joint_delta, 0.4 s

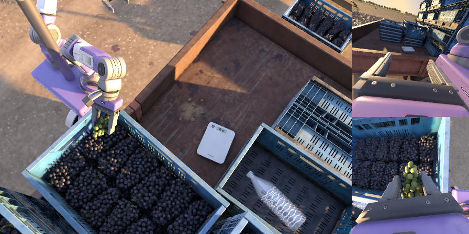R joints 57 -21 -29 59 132 -100 64, -188 -509 779, -59 -19 -79, -20 98 -9, 55. L joints 15 46 1 95 54 84 41, 447 62 392, -18 -98 -11, -98 18 4, 94. Torso joints 410. Camera -335 -914 1820, 30 21 -93, 62 -78 3

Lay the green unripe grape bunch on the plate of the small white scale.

R496508523486494491492497 L500501500498500500501500
